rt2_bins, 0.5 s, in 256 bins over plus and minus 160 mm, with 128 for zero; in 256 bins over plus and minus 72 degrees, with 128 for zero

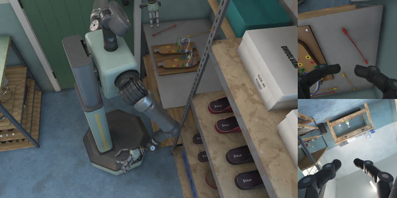R -78 -310 573, -99 9 -7, -11 -95 30, 22, tips 0 -21 145, 23 103 129, 0 19 147, -23 103 129. L 531 437 961, 25 -1 -97, 46 88 11, 22, tips 0 21 129, 23 -102 129, 0 -19 130, -23 -103 129. Base. Camera -166 -825 2089, 26 47 -84, 91 -42 4

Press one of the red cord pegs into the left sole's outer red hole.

0 128 128 128 128 128 128 210 128 128 128 128 128 128 128 128 128 128 128 128 128 127 100 130 146 56 209 128 128 128 128 128 128 128 128 128 128 128 128 128 128 128
